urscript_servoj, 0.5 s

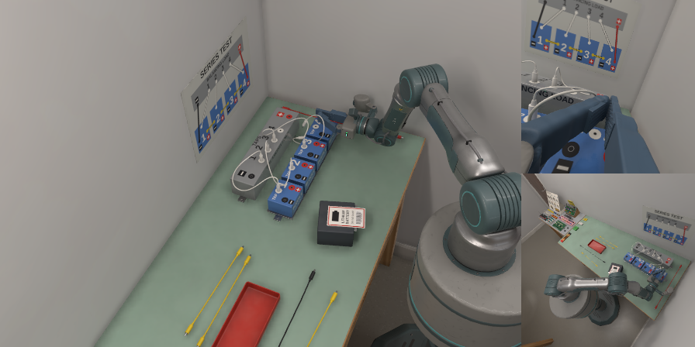R joints 43 82 77 126 78 17, 698 -364 120, 99 15 0, 15 -99 0, 0. Torso joints 312. Camera -12 893 1447, 41 -52 -75, -83 -56 -7
servoj([0.7585, 1.4267, 1.3472, 2.2049, 1.3541, 0.2917])
rq_move(254)
set_torso([0.312])

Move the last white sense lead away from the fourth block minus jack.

servoj([0.7515, 1.4586, 1.3083, 2.2141, 1.3532, 0.2966])
rq_move(232)
